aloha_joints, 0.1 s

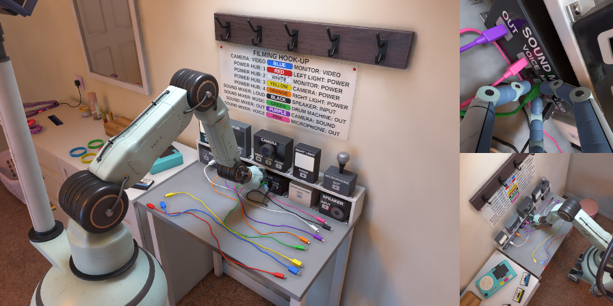R joints 3 53 107 -6 -34 63, 649 -16 51, 76 2 -65, 34 -86 37, 18, tips 0 -18 146, 13 7 145, -16 9 146. Torso joints 319. Base. Camera -289 -666 863, 65 56 -51, 64 -77 -4
[0.046, 0.928, 1.864, -0.110, -0.589, 1.104, 0.12, 0.000, -0.018, 0.146, 0.013, 0.007, 0.145, -0.016, 0.009, 0.146, 0.319, 0.000, 0.000, 0.000]

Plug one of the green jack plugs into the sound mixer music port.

[0.048, 0.902, 1.902, -0.111, -0.602, 1.103, 0.19, 0.000, -0.021, 0.147, 0.018, 0.011, 0.147, -0.019, 0.010, 0.147, 0.319, 0.000, 0.000, 0.000]
